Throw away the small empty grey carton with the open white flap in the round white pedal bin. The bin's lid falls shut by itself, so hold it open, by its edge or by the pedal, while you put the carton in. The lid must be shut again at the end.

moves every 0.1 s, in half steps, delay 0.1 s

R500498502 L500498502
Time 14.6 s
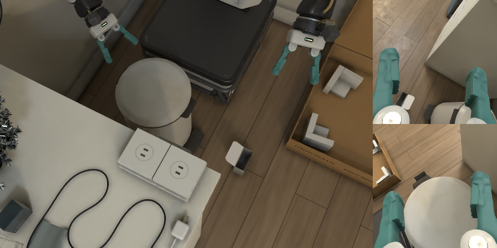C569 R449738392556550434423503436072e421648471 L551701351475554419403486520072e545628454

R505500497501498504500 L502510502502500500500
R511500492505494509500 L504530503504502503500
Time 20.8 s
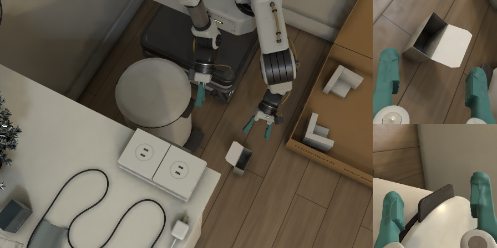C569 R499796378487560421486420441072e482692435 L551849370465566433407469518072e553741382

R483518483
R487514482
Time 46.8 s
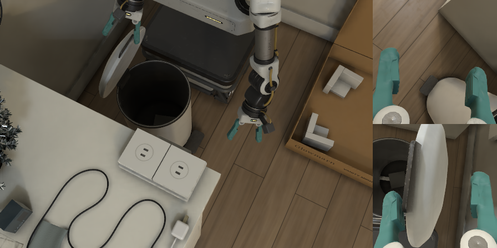C569 R446738404465582454406467512072e467662498 L533782344480582447403478502072e536672412

L500498502
hold
hold
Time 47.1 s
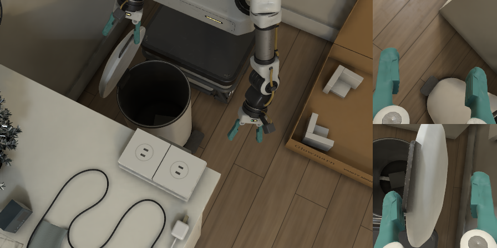C569 R446738404465582454406467512072e467662498 L533782344480582447402478502072e536672412

R515502492499494504500
R532508481501484508500
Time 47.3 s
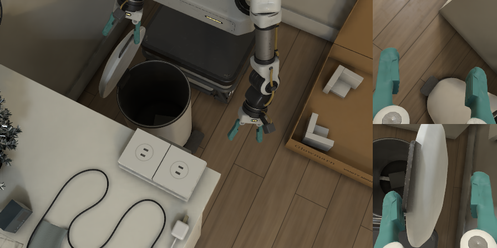C569 R447739403465581453407466511072e467662498 L533782344480582447402478502072e536672412

R548516469502476512500
R559520463502470514500
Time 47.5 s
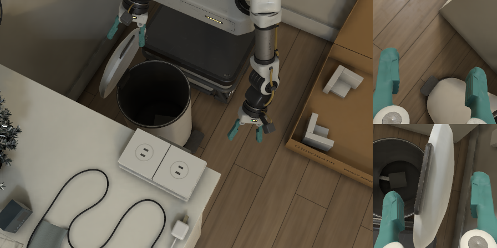C569 R452740400465580451408462503072e467661494 L533782344480582447402478502072e536672412

R563526460501466516500
R563530462501466518500
